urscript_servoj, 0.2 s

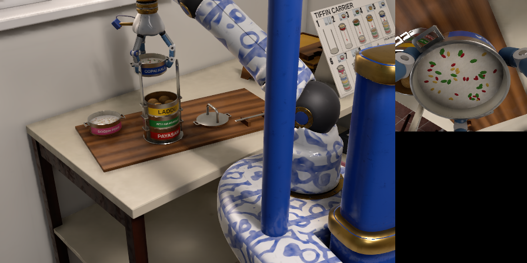R joints -34 51 -42 54 32 85 57, 630 160 1038, 0 1 -100, 55 -83 0, 90, tips 0 -55 147, 46 26 147, -45 25 147. Torso joints 533. Camera -723 571 1531, 82 -34 -46, -39 -92 -3
servoj([-0.5903, 0.8826, -0.7389, 0.9385, 0.5579, 1.4809, 0.9978])
rq_move(94)
set_thumb([0.000, -0.055, 0.147])
set_index([0.046, 0.026, 0.147])
set_middle([-0.045, 0.025, 0.147])
set_torso([0.533])

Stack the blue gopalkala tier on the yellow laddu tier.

servoj([-0.6148, 0.7997, -0.7525, 0.9345, 0.5203, 1.5645, 1.0185])
rq_move(121)
set_thumb([0.000, -0.043, 0.146])
set_index([0.026, 0.015, 0.144])
set_middle([-0.025, 0.015, 0.143])
